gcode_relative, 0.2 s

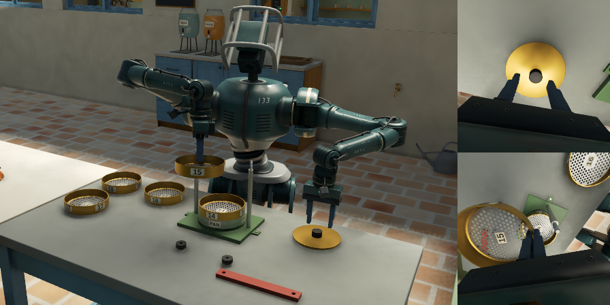R 426 -81 228, 9 2 -100, -94 -32 -9, 2. L 426 305 63, 0 0 -100, -16 -99 0, 55. Base. Camera 1784 341 727, -92 -22 -32, -24 97 3

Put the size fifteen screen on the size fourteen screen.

T1 G91 G1 X-31.8 Y23.2 Z-19.0 A0.1 B-0.6 C2.5 S0.0
